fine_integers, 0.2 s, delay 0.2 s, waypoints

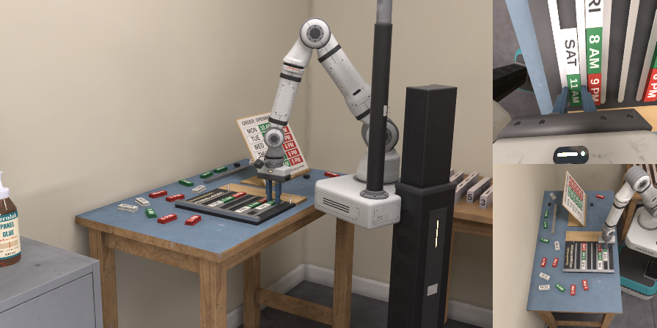R 280 279 33, 0 0 -100, 92 38 0, 23. Base. Camera -1413 1517 669, 81 -54 -24, -55 -83 0
27982,27916,3307,17416,26111,-6,2293,0,0,0

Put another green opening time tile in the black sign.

27952,27956,3188,17443,26146,126,3293,3,1,1
